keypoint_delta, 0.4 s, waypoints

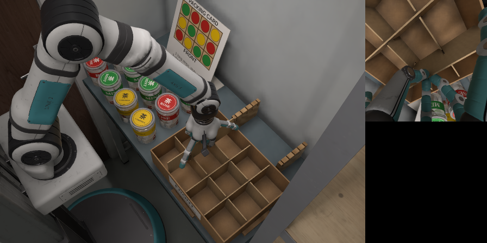R 44 990 531, 0 100 3, -60 -2 80, 4, tips 0 -4 143, 110 -36 130, 8 11 144, -7 11 145, -111 -36 129. Base. Camera 1155, -2 85 52, 100 2 0

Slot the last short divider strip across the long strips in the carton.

R504544499489500506495500498t500505497i502499498m497496497r503495497l500500500 B500500500
